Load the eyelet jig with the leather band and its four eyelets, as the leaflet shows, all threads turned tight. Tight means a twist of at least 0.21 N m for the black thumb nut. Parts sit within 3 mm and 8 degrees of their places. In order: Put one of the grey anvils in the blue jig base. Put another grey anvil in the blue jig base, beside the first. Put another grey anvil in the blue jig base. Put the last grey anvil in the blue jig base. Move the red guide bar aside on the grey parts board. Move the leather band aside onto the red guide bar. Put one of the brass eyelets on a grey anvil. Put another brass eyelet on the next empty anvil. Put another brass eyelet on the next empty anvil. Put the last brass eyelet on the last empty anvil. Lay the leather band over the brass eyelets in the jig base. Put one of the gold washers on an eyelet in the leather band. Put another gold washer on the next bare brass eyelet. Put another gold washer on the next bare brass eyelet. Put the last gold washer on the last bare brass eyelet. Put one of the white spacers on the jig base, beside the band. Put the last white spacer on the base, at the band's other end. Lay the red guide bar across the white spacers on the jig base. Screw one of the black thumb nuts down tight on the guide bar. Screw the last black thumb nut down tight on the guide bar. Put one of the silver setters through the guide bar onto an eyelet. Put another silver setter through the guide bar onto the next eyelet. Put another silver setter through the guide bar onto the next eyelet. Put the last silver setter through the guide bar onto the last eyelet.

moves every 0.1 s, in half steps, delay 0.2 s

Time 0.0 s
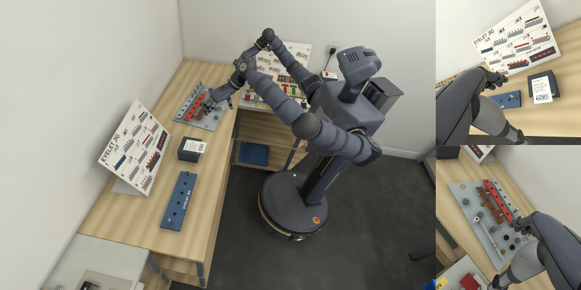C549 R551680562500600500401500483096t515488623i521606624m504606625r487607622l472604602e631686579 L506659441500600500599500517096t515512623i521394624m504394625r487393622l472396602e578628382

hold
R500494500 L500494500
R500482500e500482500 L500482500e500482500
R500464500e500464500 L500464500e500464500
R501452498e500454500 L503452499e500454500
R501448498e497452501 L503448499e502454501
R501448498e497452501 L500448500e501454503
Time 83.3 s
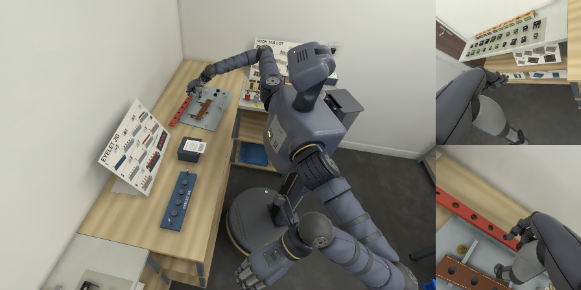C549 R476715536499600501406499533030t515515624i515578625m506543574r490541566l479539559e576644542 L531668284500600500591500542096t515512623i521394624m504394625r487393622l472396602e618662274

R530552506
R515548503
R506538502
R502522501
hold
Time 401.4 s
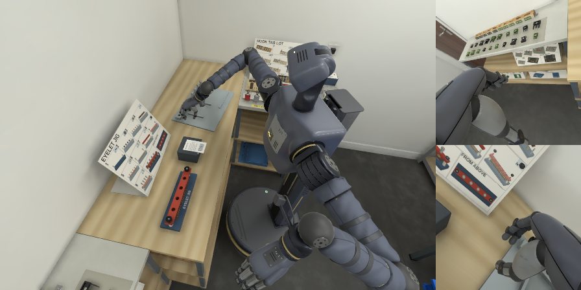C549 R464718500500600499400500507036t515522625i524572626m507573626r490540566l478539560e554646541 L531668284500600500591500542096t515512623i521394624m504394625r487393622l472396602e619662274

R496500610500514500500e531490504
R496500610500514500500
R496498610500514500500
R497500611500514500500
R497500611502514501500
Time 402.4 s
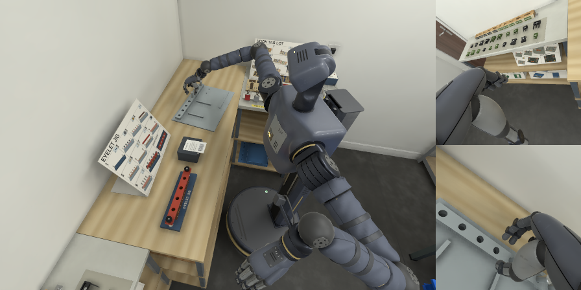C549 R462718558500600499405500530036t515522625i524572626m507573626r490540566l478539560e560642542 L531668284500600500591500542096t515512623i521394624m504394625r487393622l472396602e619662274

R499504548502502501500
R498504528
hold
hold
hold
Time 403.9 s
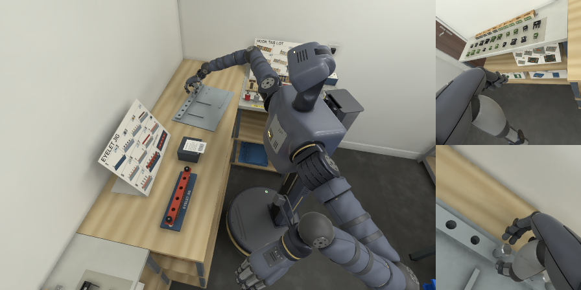C549 R462730569500600500405500531036t515522625i524572626m507573626r490540566l478539560e553647541 L531668284500600500591500542096t515512623i521394624m504394625r487393622l472396602e619662274

Rt500505500i500495500m500495500
Rt500506500i500494500
Ri500493500m500494500
Rt500505500i500493500m500494500
Rt500505500i500494500m500494500
Rt500505500i500493500m500494500
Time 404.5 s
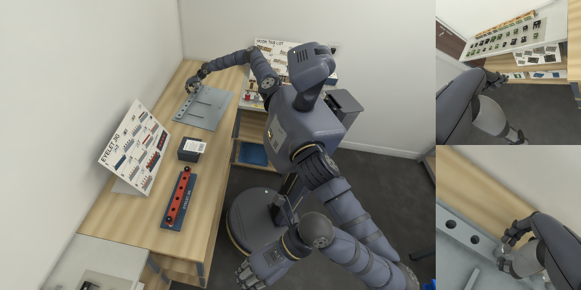C549 R462730569500600500405500531021t515528625i524564626m507565626r490540566l478539560e554646541 L531668284500600500591500542096t515512623i521394624m504394625r487393622l472396602e619662274

Rt500505500i500493500m500494500
Rt500504499i499497499m500498499
Rt501513496i498494497m499495497r500501498l501501498
Rt503522492i498491496m499492495r500500497
Rt503524491i498489496m499490495l501501497
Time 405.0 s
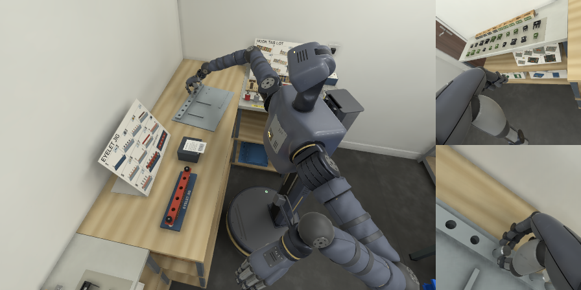C549 R462730569500600500405500531015t515531625i524560626m506561625r490540565l479539559e554646541 L531668284500600500591500542096t515512623i521394624m504394625r487393622l472396602e619662274

Ri498487495m500489495r500500497
Rr500500497l500500498
Rr500500497l500500498
Rr500500497l500500498
hold
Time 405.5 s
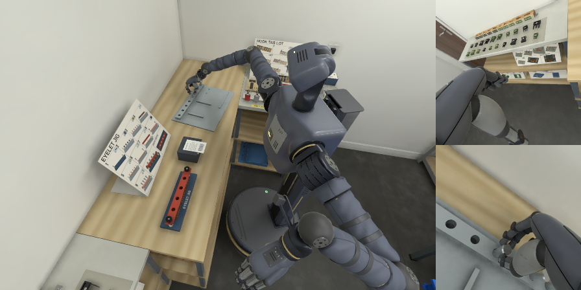C549 R462730569500600500405500531013t515532624i525560625m507561625r490540560l479540555e554647541 L531668284500600500591500542096t515512623i521394624m504394625r487393622l472396602e619662274

Ri497488496r500501497l500501498
R499498497
hold
Rr500501498l500501498
hold
hold
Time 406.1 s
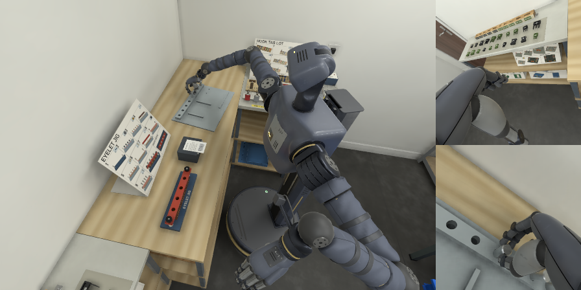C549 R462730569500600500405500531013t515532624i524560626m507561625r490541557l478541552e554646541 L531668284500600500591500542096t515512623i521394624m504394625r487393622l472396602e619662274

R500494500r499502499
R500486500
R500472500
R501458498
R501442491
R500432478
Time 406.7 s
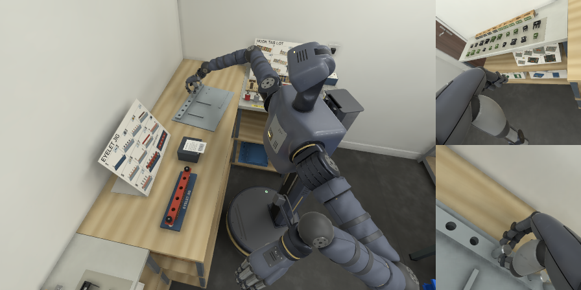C549 R462725569500600500405500531013t515532624i524560626m507561625r489543556l478542551e556645541 L531668284500600500591500542096t515512623i521394624m504394625r487393622l472396602e619662274

R499428456
R499432434500498500500e532492502
R497446411500494500500e526494501
R497462397498494499500
R499480391498494499500
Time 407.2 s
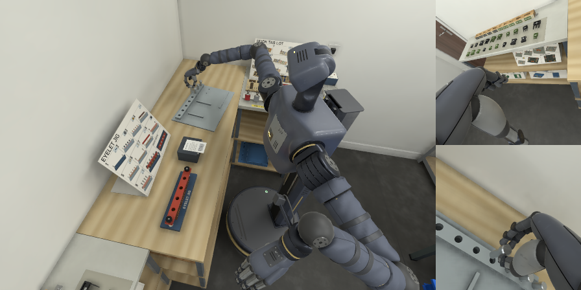C549 R462708555499600500404499529013t515532624i524560626m507561625r489543556l478542551e563641542 L531668284500600500591500542096t515512623i521394624m504394625r487393622l472396602e619662274

R497488387498494499500
R498496385498492499500
R498500385500492500500
R497500387500494500500
R495498386498494499500
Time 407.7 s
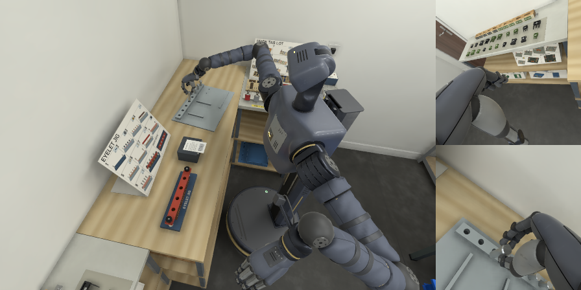C549 R461705528500600500403500524013t515532624i524560626m507561625r489543556l478542551e561641542 L531668284500600500591500542096t515512623i521394624m504394625r487393622l472396602e619662274

R497500387498492499500
R497500387500492500500
R497500387500492500500
R497500387498494499500
R499500386498494499500i497487495m499489496
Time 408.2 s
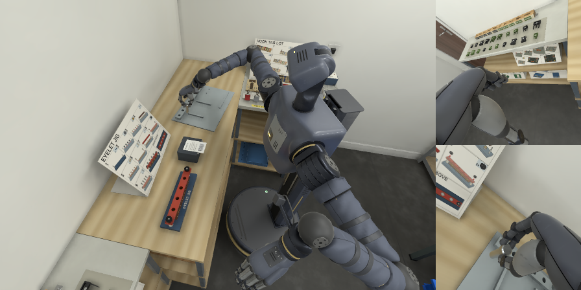C549 R460705497500600500402500518013t515532624i524560626m507561625r489543556l478542551e548648540 L531668284500600500591500542096t515512623i521394624m504394625r487393622l472396602e619662274

R498500385500492500500e417536469
R497498387500492500500e413532461
R497498387500494500500
R498500388500494500500
R498500385500492500500
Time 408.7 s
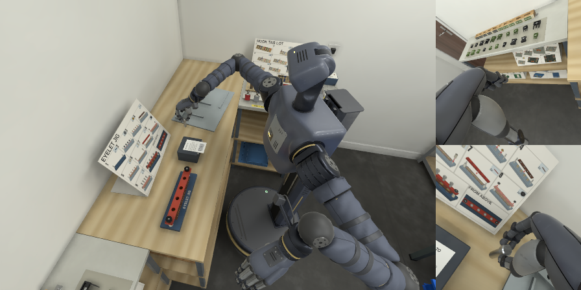C549 R460705467500600500401500512013t515532624i524560626m506561625r489543556l478542551e526657531 L531668284500600500591500542096t515512623i521394624m504394625r487393622l472396602e619662274

R497498387500492500500
R497498387500494500500e418524418
R498500388500494500500e424516413
R498500388500494500500
R498500388500492500500
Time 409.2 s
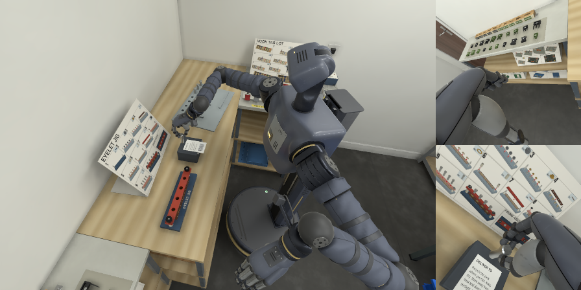C549 R459705436500600500400500506013t515532624i524560626m506561625r489543556l478542551e504665511 L531668284500600500591500542096t515512623i521394624m504394625r487393622l472396602e619662274

R498500385500492500500
R497498387499494502500
R498498388499494502500e461502397
R498498388500494500500e468496397
R498498388500492500500e477498395
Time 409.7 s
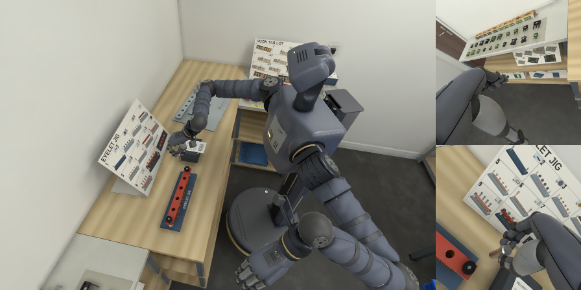C549 R458705406500600500400500500013t515532624i524560626m506561625r489543556l478542551e490668483 L531668284500600500591500542096t515512623i521394624m504394625r487393622l472396602e619662274

R498500388499492502500e484498395
R498500388499494502500e491496395
R498500392497496501500e497492397
R499498398497496501500
R499500412
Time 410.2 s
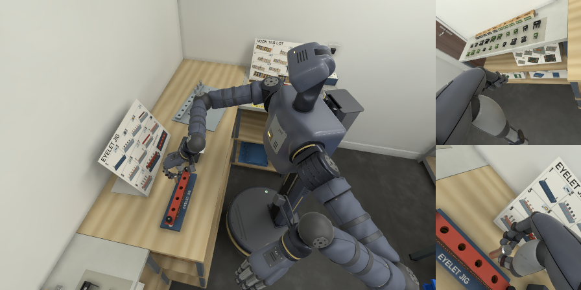C549 R458705375500600500400500494013t515532624i524560626m506561625r489543556l478542551e486667455 L531668284500600500591500542096t515512623i521394624m504394625r487393622l472396602e619662274

R498502424500498500500
R499504441e509480441
R499502456e505474460
R497500479e501478481
Re499490494
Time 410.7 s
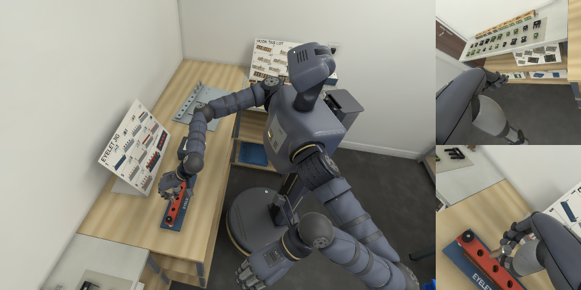C549 R457706355500600501400501492013t515532624i524560626m506561625r489543556l478542551e489663437 L531668284500600500591500542096t515512623i521394624m504394625r487393622l472396602e619662274

hold
R502500501
hold
hold
hold
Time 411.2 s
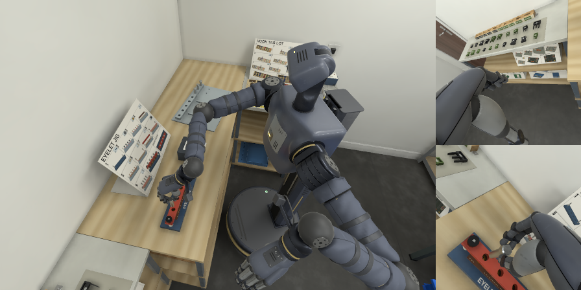C549 R457706353500600500400500492013t515532624i524560626m506561625r489543556l478542551e489662436 L531668284500600500591500542096t515512623i521394624m504394625r487393622l472396602e619662274

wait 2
R500512500e499496502
R499526502e498492503
R498532503e499500502
R499530502e502510501
R499526502e503514499
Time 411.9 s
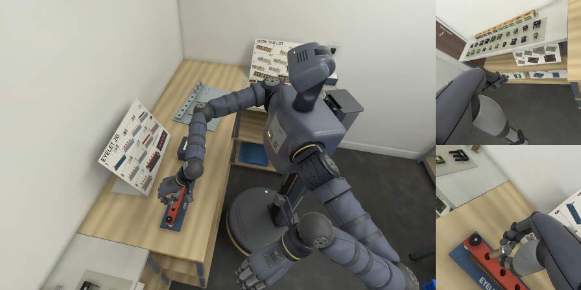C549 R457710353500600500400500492013t515532624i524560626m506561625r489543556l478542551e488662436 L531668284500600500591500542096t515512623i521394624m504394625r487393622l472396602e619662274

R500518500e503512499
R502510501e501504503
hold
hold
hold
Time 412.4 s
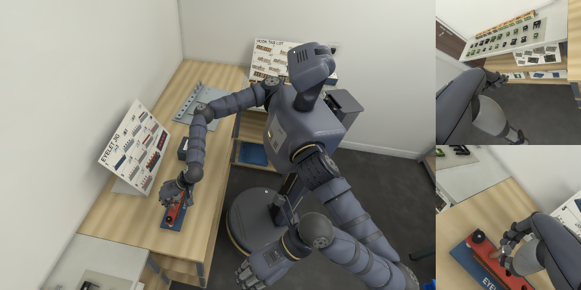C549 R457715353500600500400500492013t515532624i524560626m506561625r489543556l478542551e489664436 L531668284500600500591500542096t515512623i521394624m504394625r487393622l472396602e619662274

hold
hold
R499498502
hold
hold
R500498500
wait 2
R500500500
R500502500t502521492i497486495m500489495
R500504500
R500506500
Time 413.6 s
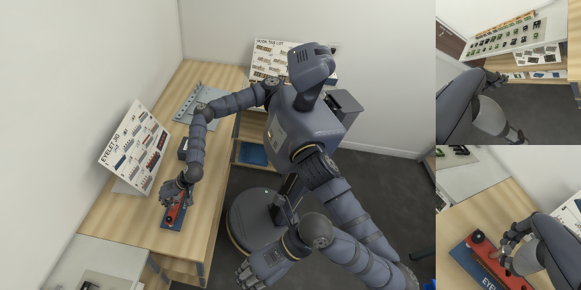C549 R457715353500600500400500492013t515532624i524560626m506561625r489543556l478542551e489664436 L531668284500600500591500542096t515512623i521394624m504394625r487393622l472396602e619662274

R500508500
R500508500
hold
hold
R502500501
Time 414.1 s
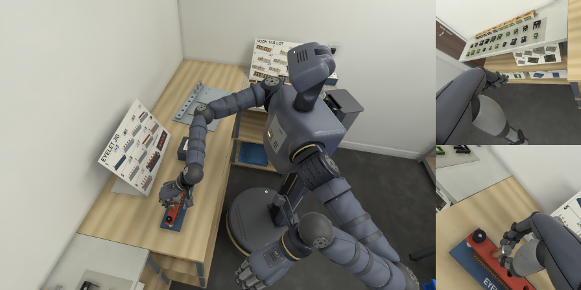C549 R457717353500600500400500492014t514532624i523560626m507561625r489543556l478542551e489665436 L531668284500600500591500542096t515512623i521394624m504394625r487393622l472396602e619662274

hold
hold
R500504500
R500512500
R500516500
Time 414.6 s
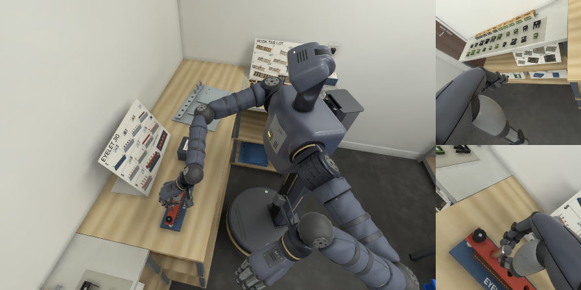C549 R457717353500600500400500492014t514532624i523560626m507561625r489543556l478542551e489665436 L531668284500600500591500542096t515512623i521394624m504394625r487393622l472396602e619662274

R500516500
R500512500
R502508501
R502504501
R500504500
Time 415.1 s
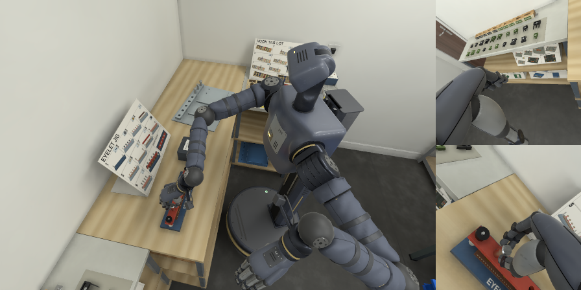C549 R457721353500600500400500492014t514532624i523560626m507561625r489543556l478542551e490667436 L531668284500600500591500542096t515512623i521394624m504394625r487393622l472396602e619662274

R500504500
hold
hold
hold
Rt501513497i499493498m499494498
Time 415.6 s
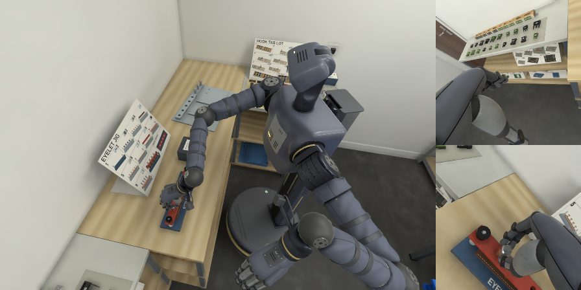C549 R457722353500600500400500492014t514532624i523560626m507561625r489543556l478542551e490668436 L531668284500600500591500542096t515512623i521394624m504394625r487393622l472396602e619662274

Rt500501500i500499500m500499500
Rt500499500i500501500m500501500
Rt500498500i500503500m501503500
Rt500497499i499504499m500504499
Rt500493500i500508500m500507500r500499502l500499501
Rt501491500i500510500m500509500r500498504l501498503
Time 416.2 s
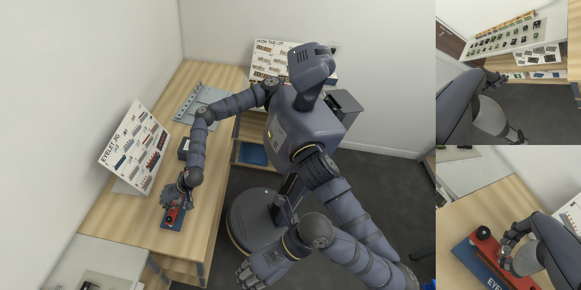C549 R457722353500600500400500492020t514529624i524563626m507564625r489543556l478542551e490668436 L531668284500600500591500542096t515512623i521394624m504394625r487393622l472396602e619662274

Rt501494500r501497505l501498506
Rm500503500r500499506l501498504
Ri500501500r500500504l500500502
Rr500500504l500500502
Rr500500502
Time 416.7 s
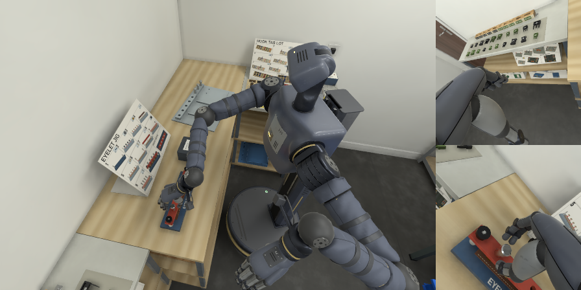C549 R457722353500600500400500492036t515521624i524573626m507572625r490541563l478539556e490668436 L531668284500600500591500542096t515512623i521394624m504394625r487393622l472396602e619662274

Rr500500502l501499502
Rl501500502
Rr500500501
R500496500
R501486503
R501470503
R500462517
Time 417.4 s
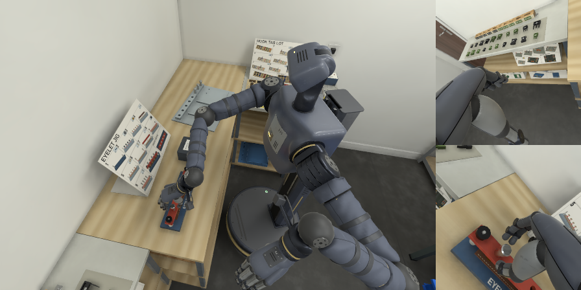C549 R457721353500600500400500492036t515521624i524573626m507572625r490541566l479539559e490667436 L531668284500600500591500542096t515512623i521394624m504394625r487393622l472396602e619662274

R501464542
R502474569e481484567
R503484589500502500500e484490585
R504490602500504500500e488494596
R505494607500506500500e495498600
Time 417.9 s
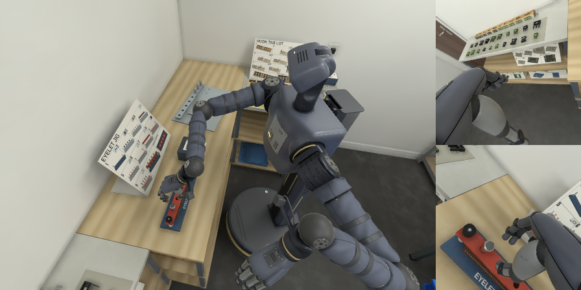C549 R457713363500600500400500492036t515521624i524573626m507572625r490541566l479539559e486663450 L531668284500600500591500542096t515512623i521394624m504394625r487393622l472396602e619662274

R504498609501508498500e502498600
R506500610501508498500e510498600
R505500612501508498500e517500600
R505500612501510498500e522496599
R506500610501510498500e529496597
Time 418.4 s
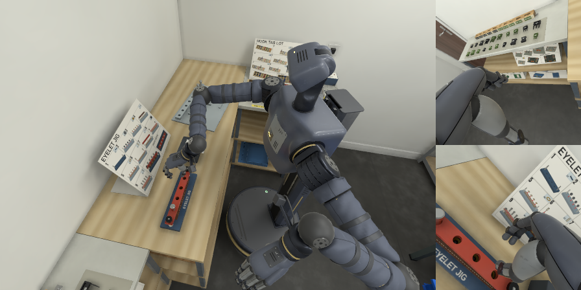C549 R459712395500600500400500499036t515521624i524573626m507572625r490541566l479539559e487663477 L531668284500600500591500542096t515512623i521394624m504394625r487393622l472396602e619662275

R506500610500508500500e537490599
R504500609500508500500
R504500609501508498500
R506502610501508498500
R506500610500508500500
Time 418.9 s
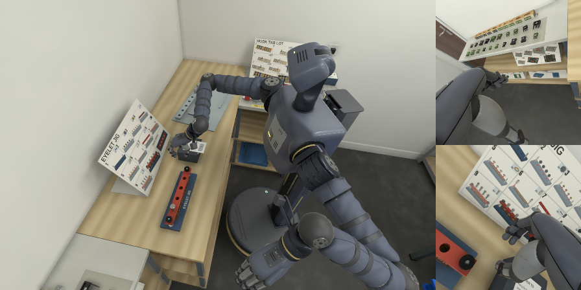C549 R460712422500600499400500507036t515521624i524573626m507572625r490541566l479539559e498661504 L531668284500600500591500542096t515512623i521394624m504394625r487393622l472396602e619662274

R505498612502510501500e570478583
R505500612503510499500
R504500609500508500500
R504500609500508500500
R506500610500508500500
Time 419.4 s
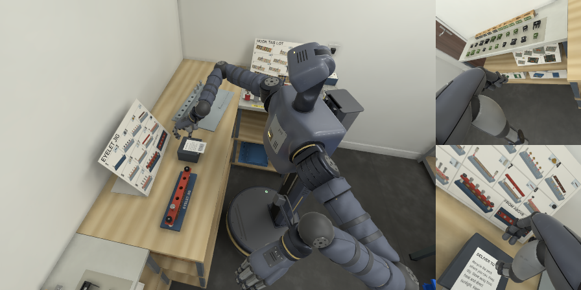C549 R461712452500600500401500515036t515521624i524573626m507572625r490541566l479539559e518657526 L531668284500600500591500542096t515512623i521394624m504394625r487393622l472396602e619662274

R506500610500508500500
R504500609500508500500
R504500609500510500500
R506500610500510500500
R506500610500508500500
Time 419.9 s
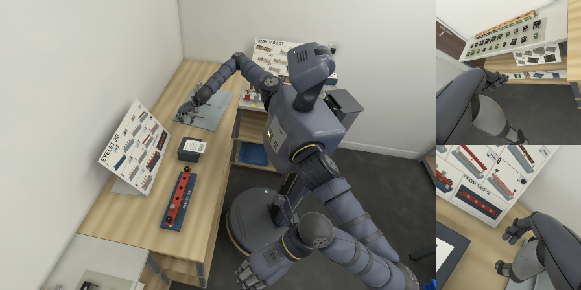C549 R462712481500600500402500522036t515521624i524573626m507572625r490541566l479539559e541651538 L531668284500600500591500542096t515512623i521394624m504394625r487393622l472396602e619662274

R506500610500508500500
R506500610500508500500
R504498609500508500500
R504498609500510500500e544488506
R503500610502510501500e537494503
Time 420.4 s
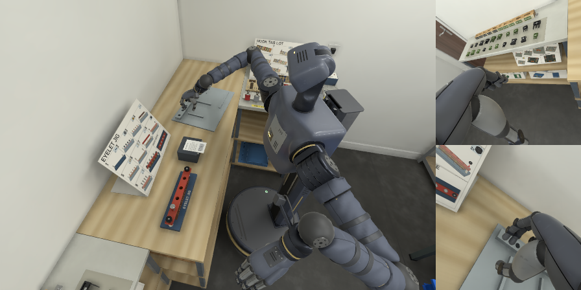C549 R463712510500600499404500529036t515521624i524573626m507572625r490541566l479539559e558645542 L531668284500600500591500542096t515512623i521394624m504394625r487393622l472396602e619662274

R505500612502508501500e531496501
R506500610500508500500
R506500610500510500500
R506500610500510500500
R504500609502508501500
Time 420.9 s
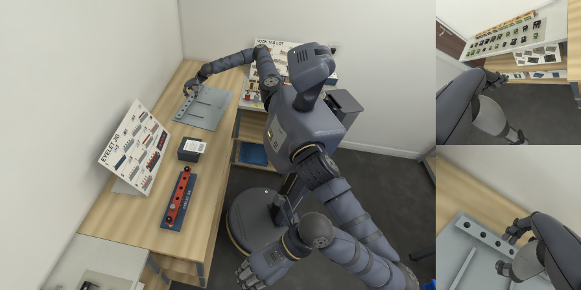C549 R465712543500600499408500538036t515521624i524573626m507572625r490541566l479539559e565644542 L531668284500600500591500542096t515512623i521394624m504394625r487393622l472396602e619662274

R503504606502506501500
R504508602500506500500
R503510592
R504514580502502501500
R505520561503502499500
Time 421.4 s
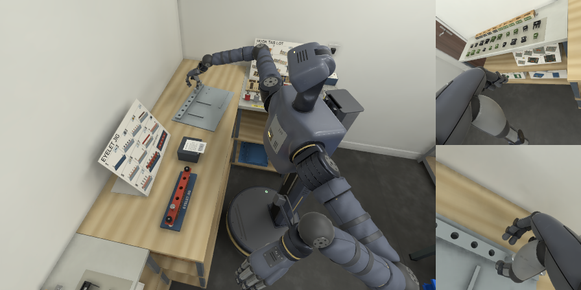C549 R466713568500600499410500543036t515521624i524573626m507572625r490541566l479539559e563644542 L531668284500600500591500542096t515512623i521394624m504394625r487393622l472396602e619662274

R504524541
R500522524
R501512510
R501504503
hold
